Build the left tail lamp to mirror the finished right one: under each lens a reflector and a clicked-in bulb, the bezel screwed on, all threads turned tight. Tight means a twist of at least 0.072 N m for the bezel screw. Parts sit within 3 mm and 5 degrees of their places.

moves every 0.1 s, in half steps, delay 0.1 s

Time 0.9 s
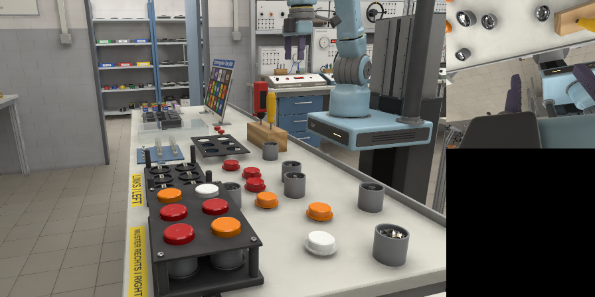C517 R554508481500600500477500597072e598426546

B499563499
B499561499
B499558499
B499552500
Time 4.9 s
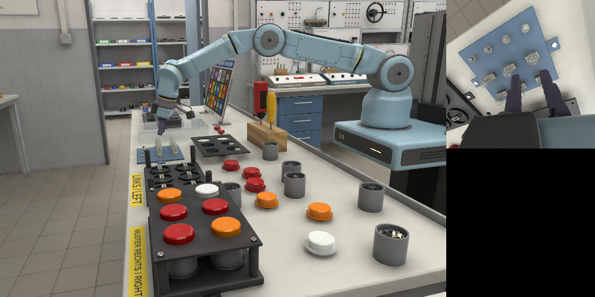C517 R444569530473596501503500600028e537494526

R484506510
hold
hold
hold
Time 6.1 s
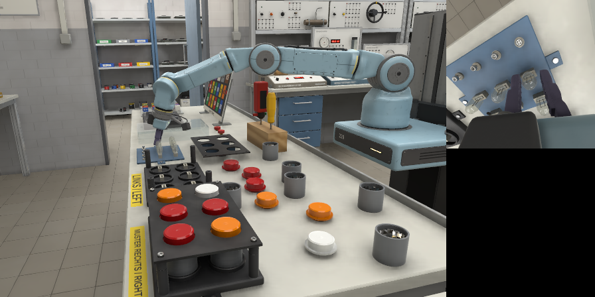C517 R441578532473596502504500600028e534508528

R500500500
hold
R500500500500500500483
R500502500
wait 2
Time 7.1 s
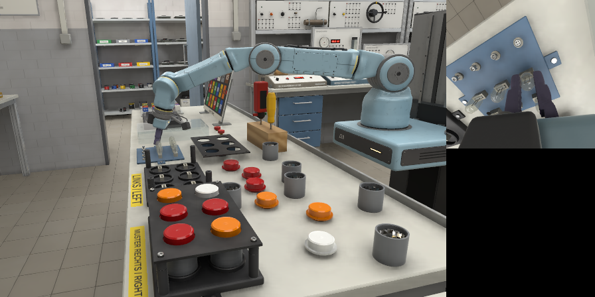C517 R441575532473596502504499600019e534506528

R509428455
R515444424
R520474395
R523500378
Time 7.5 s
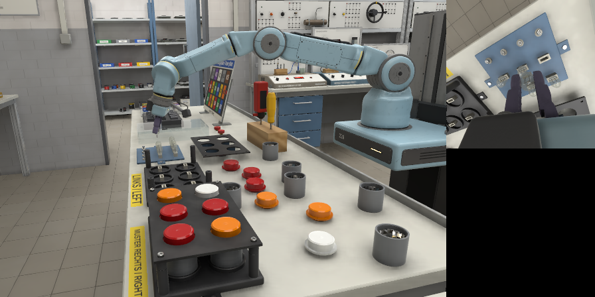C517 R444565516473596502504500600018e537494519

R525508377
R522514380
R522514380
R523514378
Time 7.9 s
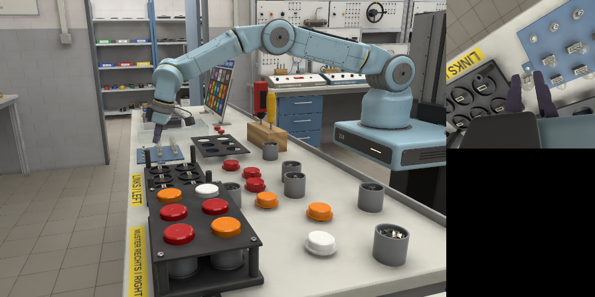C517 R449566493473596502504499600018e539492507

R522514383
R517512407
R512508438
R506502469
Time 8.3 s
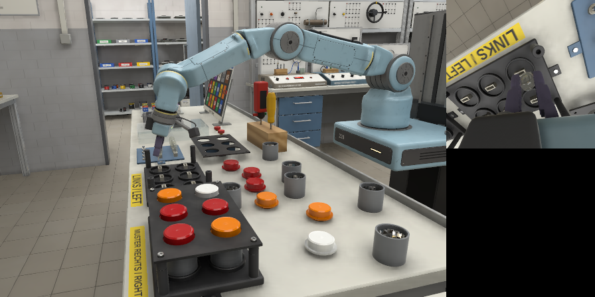C517 R453569471473596502504499600018e541495493

hold
R501500501
hold
hold
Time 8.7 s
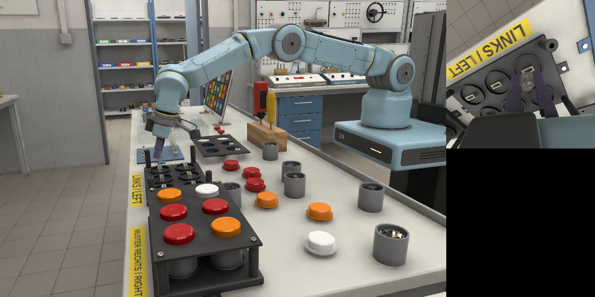C517 R454569469473596502504499600018e542496490

R499512501499502501500
R500522503
R500524503500502500500
R501518501
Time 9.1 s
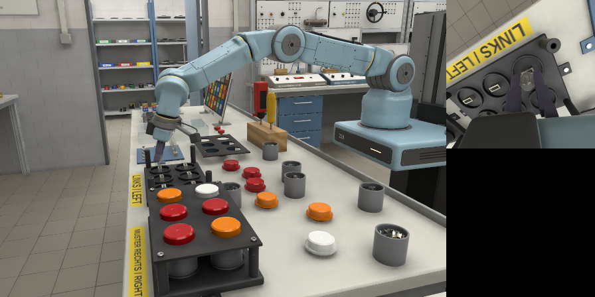C517 R454572469472596501505500600018e542497491

R500518500
R500518500
R500524500
R500524500
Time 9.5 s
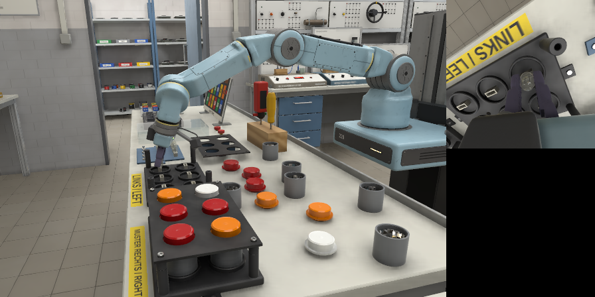C517 R454576469472596502505500600018e541499490

R500526500
hold
R499514499
R499504499
R499502499
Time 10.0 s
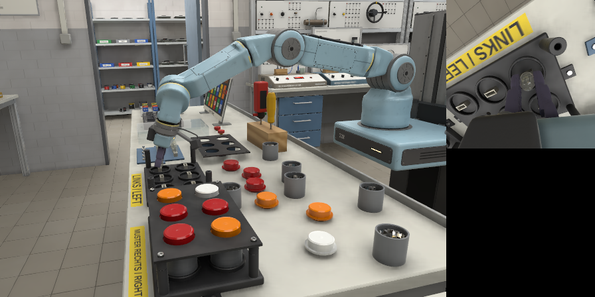C517 R454576469472596502506499600019e541499490

hold
hold
R499502499500500500510
R499502499500500500509
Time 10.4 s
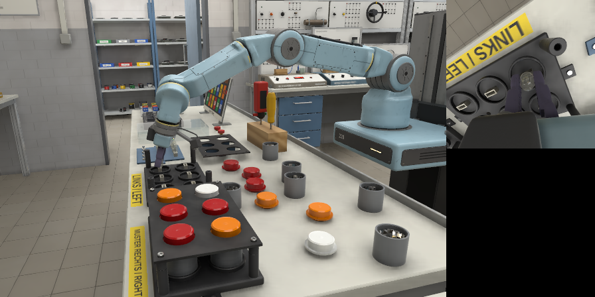C517 R454576469473596502506500600019e541499490

hold
hold
hold
hold
R501498499
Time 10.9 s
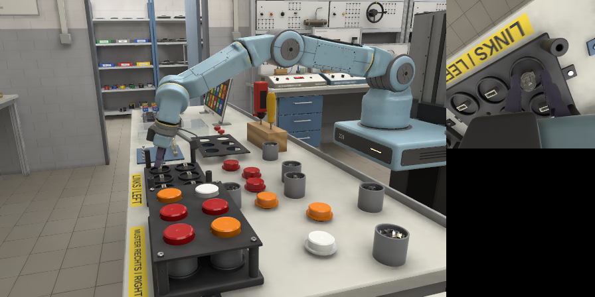C517 R454576469473596502506500600028e541500490

R500494497
R500472497
R500450503
R498438518
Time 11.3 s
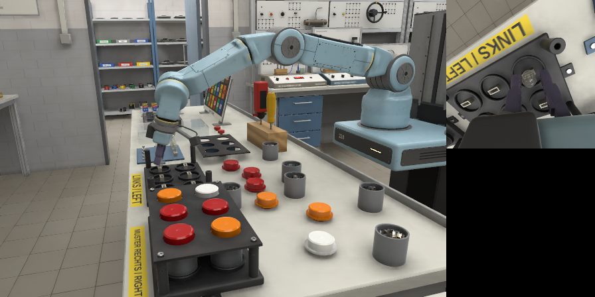C517 R454572468473596502506500600028e541498490

R494446534501498499500
R493466547501488499500
R491486554501478496500
R490504578501470493500
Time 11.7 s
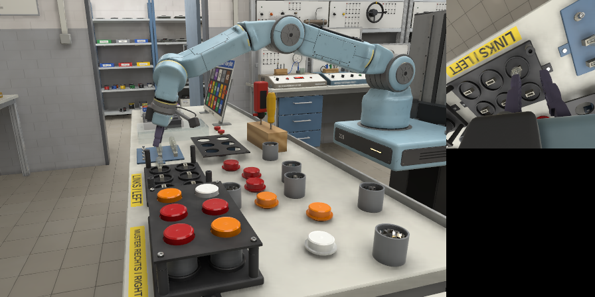C517 R452562478474596500497499600028e541490497

R485514599501464493500
R484518612500464494500
R484520612500464497500
R484522609500466497500
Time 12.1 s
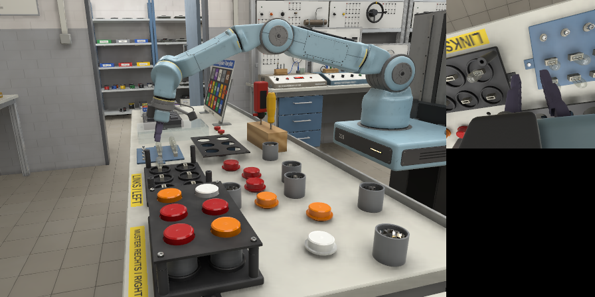C517 R449566500478597494470499596028e537493514

R485518605500468497500
R490516581500474497500
R493510552500482497500
R496506527
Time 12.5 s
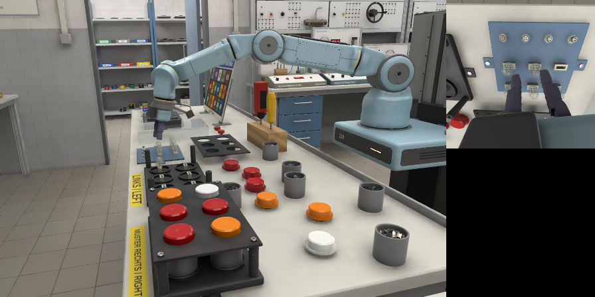C517 R446569518482598490452500588028e535501526

R499502510500498500500
R500498500
hold
R500504500
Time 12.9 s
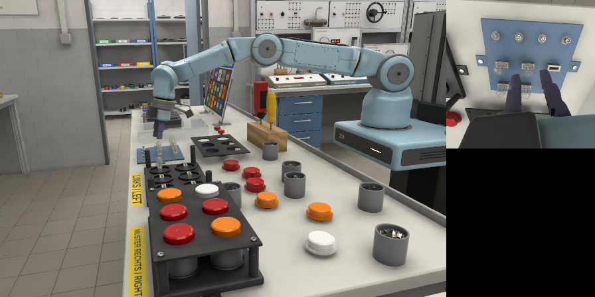C517 R446569520482598490452500587028e535501527

R500516500
R500530500500498500500
R497536500
R499534501
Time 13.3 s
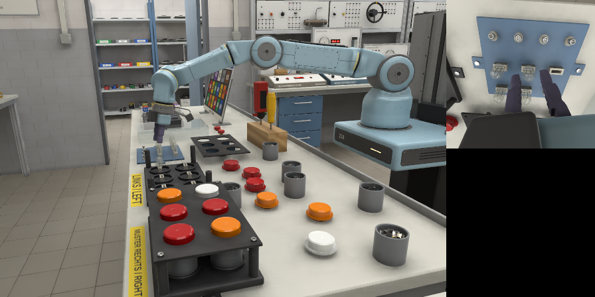C517 R446574520482598490451500587028e534505527

R500522500
R500512500
hold
hold
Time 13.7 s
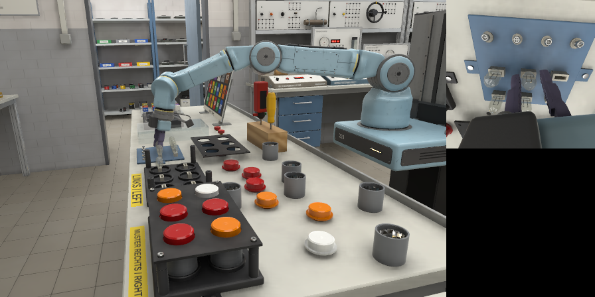C517 R446578520482598490451500587028e534507527

hold
R500502500500500500483
hold
hold
hold
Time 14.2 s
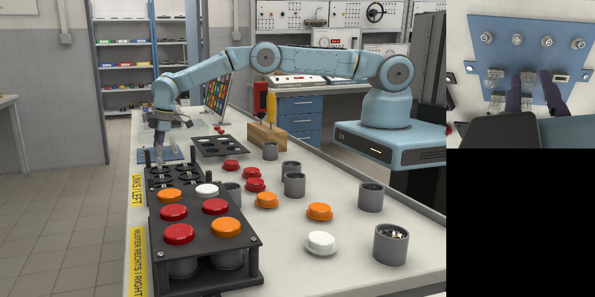C517 R446578520482598490451500587028e534508527

hold
hold
hold
hold
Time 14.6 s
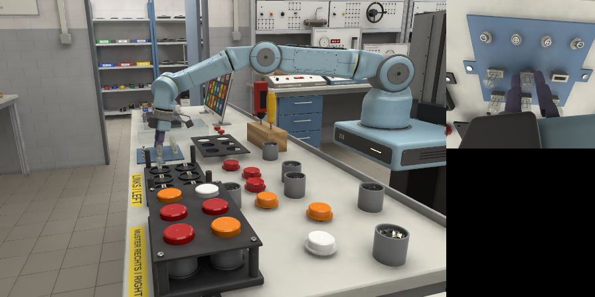C517 R446578520482598490451500587019e534508527

R501488499
R501470496
R504442479
R509426458
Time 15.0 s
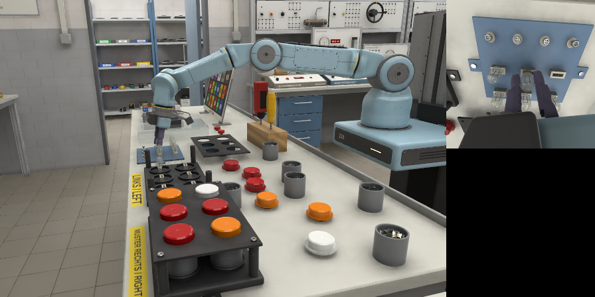C517 R446574519482598490451500587019e534506527

R513436428
R519458403
R520482387
R522492386
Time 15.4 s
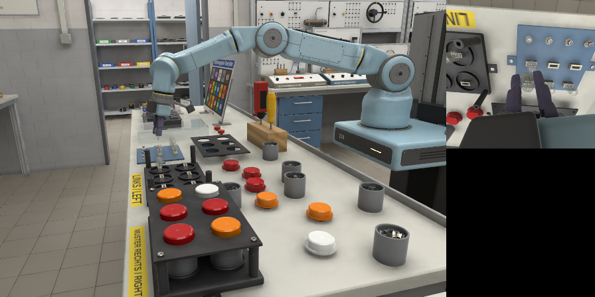C517 R449562502482598490451500587019e537494519

R523500384
R523498381
R523500381
R522504386
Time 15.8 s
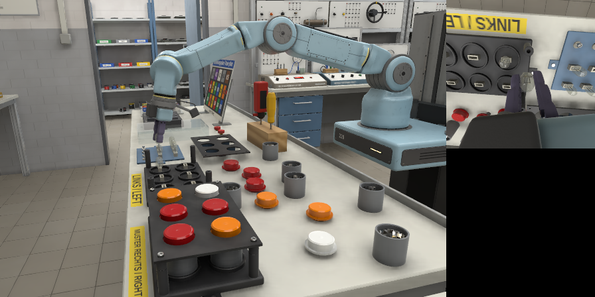C517 R454561476482598490451500587019e539491505

R522518388
R519528397499500501500
R514538429
R506538466
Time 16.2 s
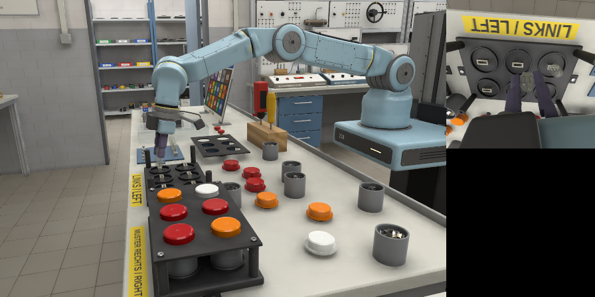C517 R459566454482598490451500587019e542497490

R501526490
R500510497
hold
hold
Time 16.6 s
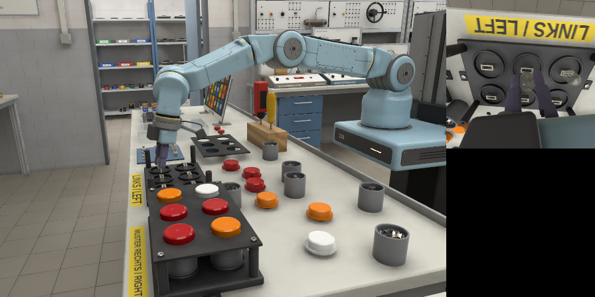C517 R459570451482598489451500587019e542501488

R500508500
R500514500
R500518500
R500516500
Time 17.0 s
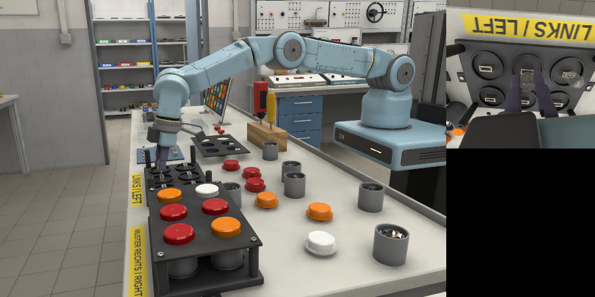C517 R459573451482598489451500587019e541502488

R501518501
R500520500
R500524500
R500524500
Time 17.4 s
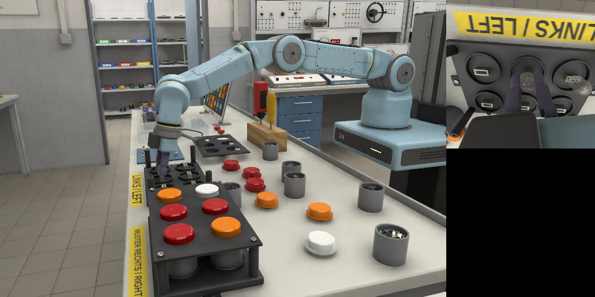C517 R459576451481598490451500587019e541504488

R501524499
R501522499
R501512499
R501502499
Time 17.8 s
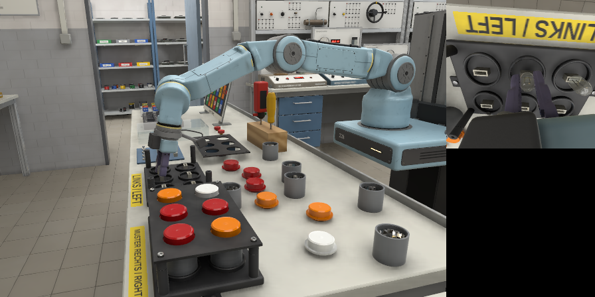C517 R459576452481598490451500587018e541504487

R501500499
hold
hold
R501500499501500499510
R501500499500500500509
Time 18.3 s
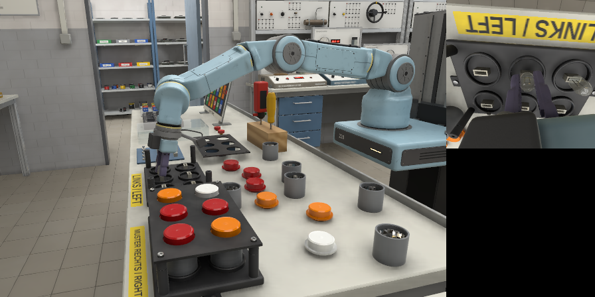C517 R459576452482598489451500587018e541505488

hold
hold
hold
hold
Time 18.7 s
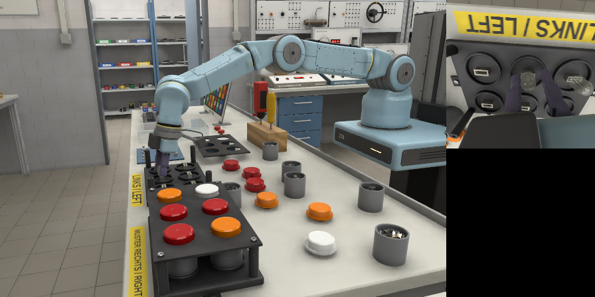C517 R460576451481598489451500587029e541504488

hold
hold
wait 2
R500494497
R500472497
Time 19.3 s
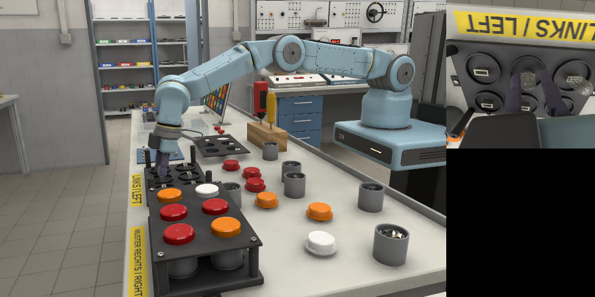C517 R460575451482598489451500587028e541504487

R500450503
R496438530
R488442559
R480466596499500501500
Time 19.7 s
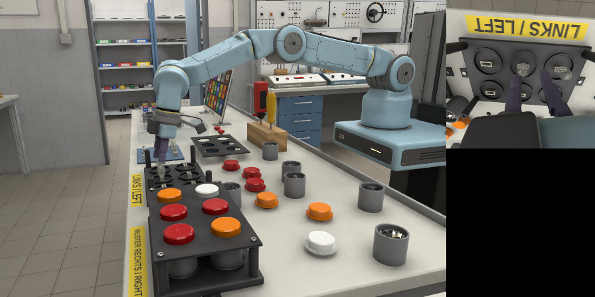C517 R458564457481598489451500587028e542495491

R477498619499500504500
R475514631499500504500e485476590
R477518633497500503500e485490590
R477520633497500503500e487502586
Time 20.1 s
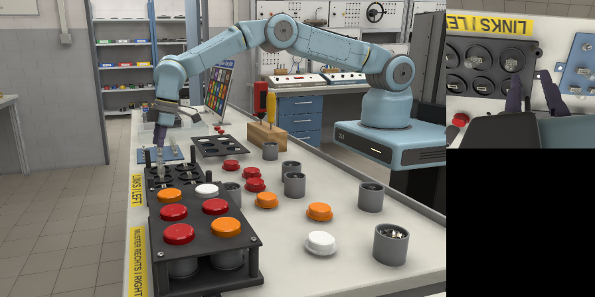C517 R453565484479597488451500587028e539490509

R477520624499500504500
R481516600
R487512572499502501500
R494506534
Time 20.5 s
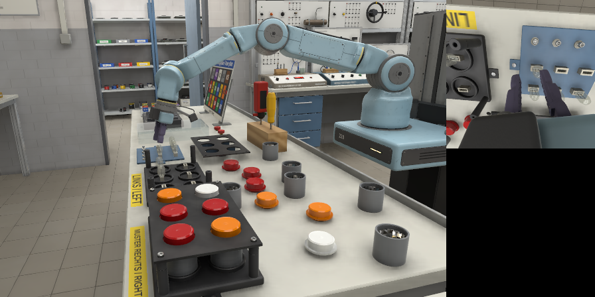C517 R449568504477596487451500587028e537491521

hold
R500500500
R500500500
hold
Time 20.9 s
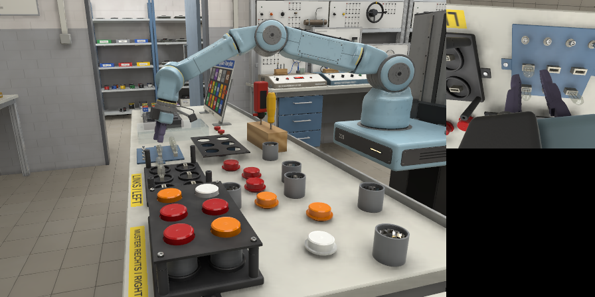C517 R449569507476596487451500587028e537492524

hold
R500516500
R499532501
R499542501500498500500
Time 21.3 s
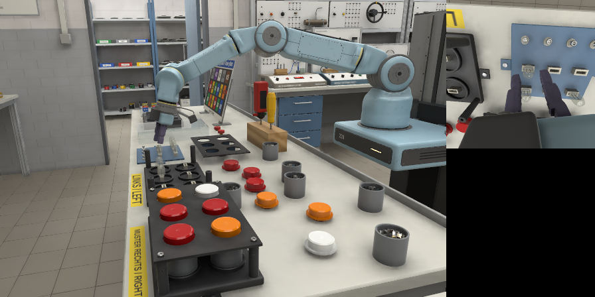C517 R449572507476596487451500587028e536494524

R499538501
R500524500
R500512500
hold
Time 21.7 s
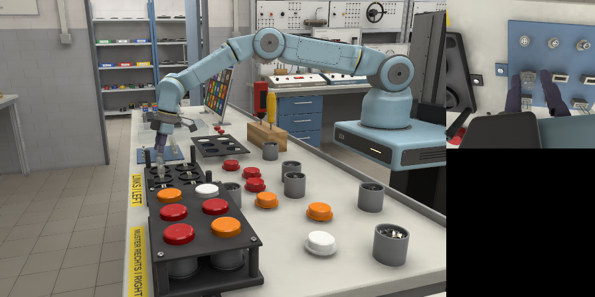C517 R449577507477596487451500587028e536498524

hold
hold
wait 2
R500500500500500500483
R500502500
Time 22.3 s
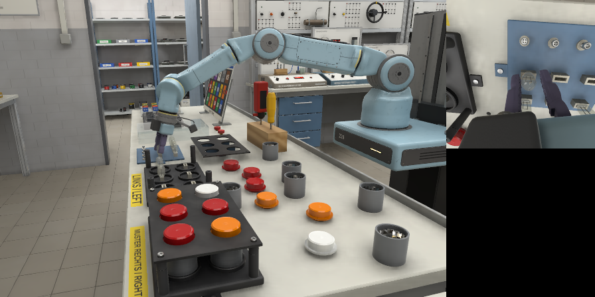C517 R448578507476596487451500587027e535498524

hold
hold
hold
hold
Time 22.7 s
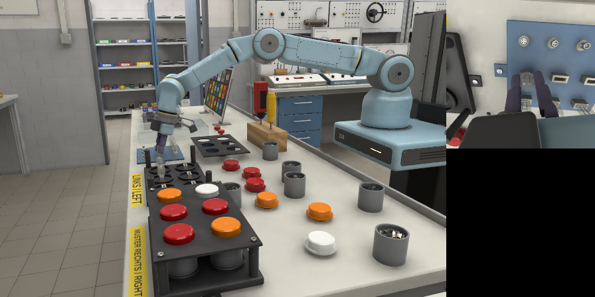C517 R448578508476596487451500587019e535498524

hold
R501488499
R501472496
R503456486499500501500
R506452475
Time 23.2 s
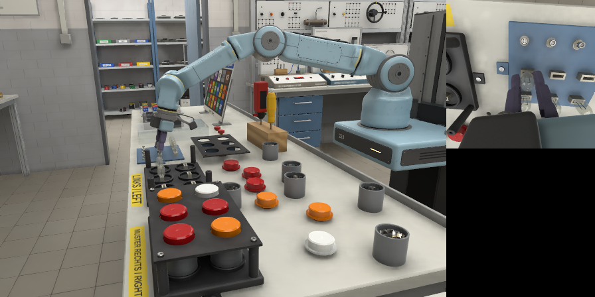C517 R449574507476596487451500587018e536496524

R507458462
R510468445
R515478424
R519482405
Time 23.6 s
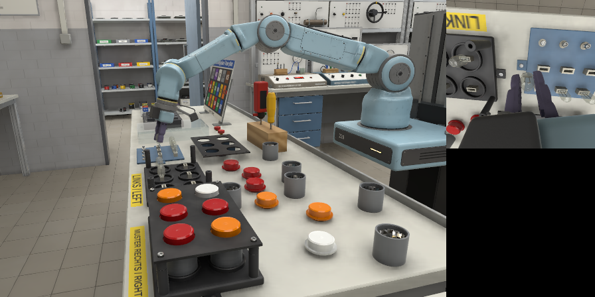C517 R451565495476596486451500587018e538488517

R520486390
R522490383
R523492381
R523492381
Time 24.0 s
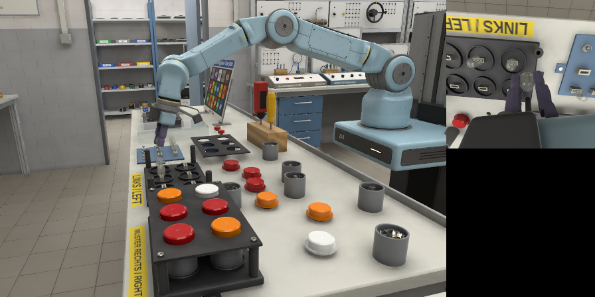C517 R455563473476596486451500587018e540487506

R523494381
R523498381
R523508384
R522522391
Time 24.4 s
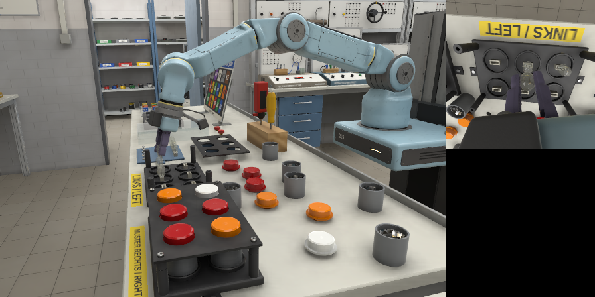C517 R461563444476596486451500587018e545493486

R514534427
R507538462
R501524487
hold
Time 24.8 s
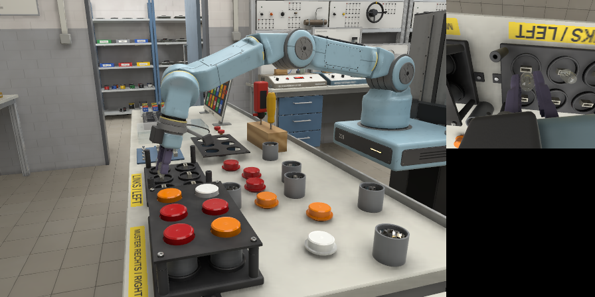C517 R463569434476596487451500587018e545502479

hold
R500500500
R500504500
R501512501
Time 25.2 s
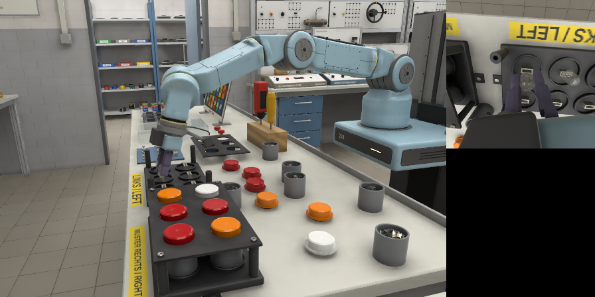C517 R464569434476596486451500587018e545502479

R501520501
R500522500
R500520500
R501518499
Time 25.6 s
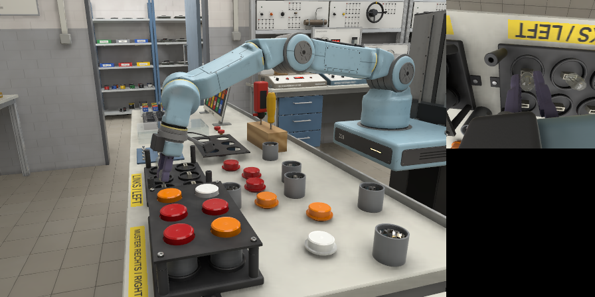C517 R464573434476596486451500587018e545504479

R501518499
R500522500
R500524500
R500526500501500499500
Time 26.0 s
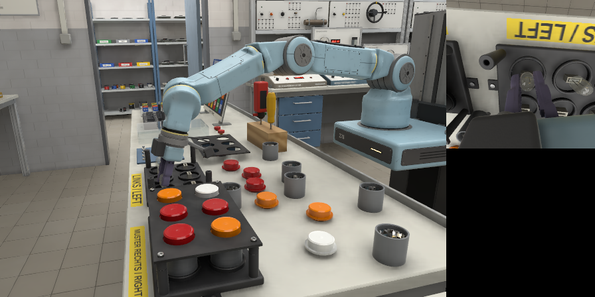C517 R464576434475596486451500587018e545506479

R501524499
R501514499
R501504499
R501502499
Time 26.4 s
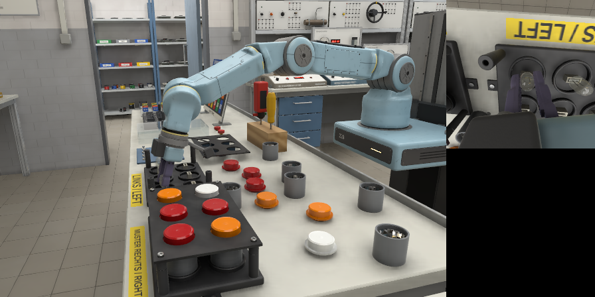C517 R464576434476596487451500587018e545505479

hold
hold
R501502499500500500510
R501502499500500500509
hold
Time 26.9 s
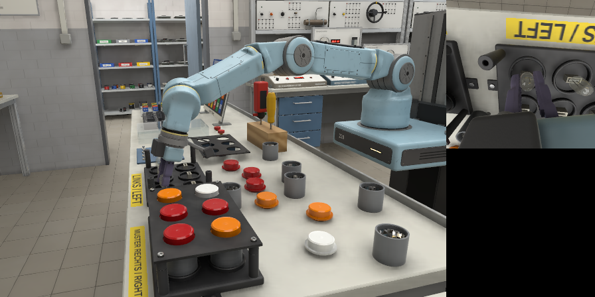C517 R464576434476596486451500587023e545505479

hold
hold
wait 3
R499498501
hold
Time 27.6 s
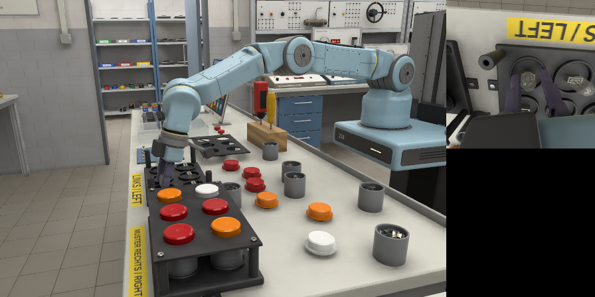C517 R464576434476596487451500587028e545505479

hold
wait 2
R501494499
R501472499
R501450504
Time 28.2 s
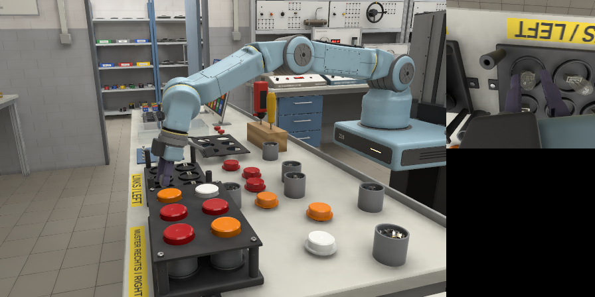C517 R464573434476596487451500587028e545504479

R497440531
R493446564501500499500
R490466600504500493500
R492486623506500489500
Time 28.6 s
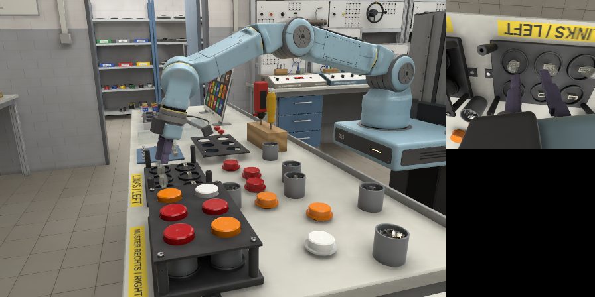C517 R463563446478597488451500587028e545492486

R491502636506500489500
R491508636506500489500
R489514631506500489500
R489514634506500489500
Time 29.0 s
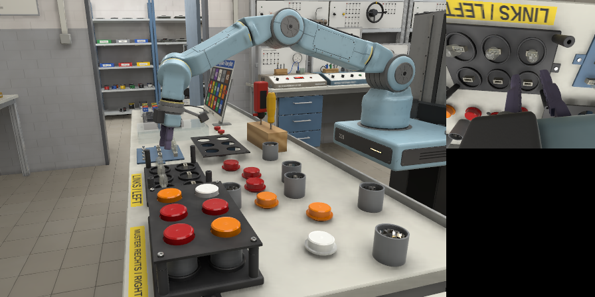C517 R460564475486599492451500587028e541487502

R491512633506500492500
R491514633506500492500
R491514633506500492500
R491514633507500490500
